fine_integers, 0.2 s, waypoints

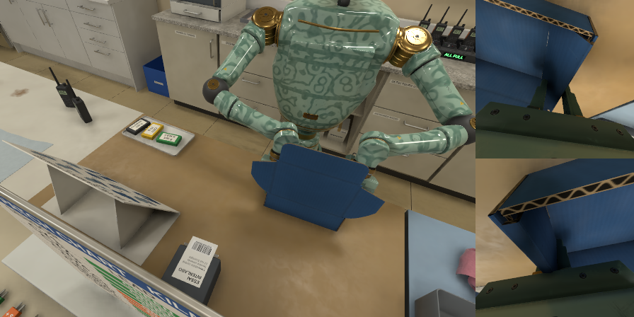R 487 -81 21, 38 -4 -92, 8 100 -1, 9. L 501 150 64, 42 -13 -90, 6 99 -11, 29. Base. Camera 1026 -59 717, -67 -18 -72, -30 95 4
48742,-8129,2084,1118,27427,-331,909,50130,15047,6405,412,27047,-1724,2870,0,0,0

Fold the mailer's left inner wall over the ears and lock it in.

48897,-8140,1514,1155,27179,-434,618,50527,15107,4422,779,27075,-148,2563,5,-6,-3
